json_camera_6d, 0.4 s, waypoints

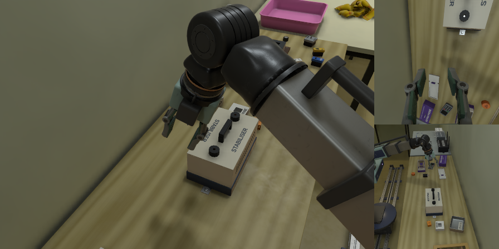R -11 20 548, -25 59 77, 89 45 -5, 42. Camera 639, -3 -75 -67
{"arm": {"position": [-0.011, 0.020, 0.548], "rotation": [0.373, -0.673, 0.639, 0.893, 0.448, -0.050], "gripper": 0.042}}

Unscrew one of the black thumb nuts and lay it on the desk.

{"arm": {"position": [0.078, -0.013, 0.653], "rotation": [0.784, -0.455, 0.423, 0.613, 0.675, -0.410], "gripper": 0.041}}
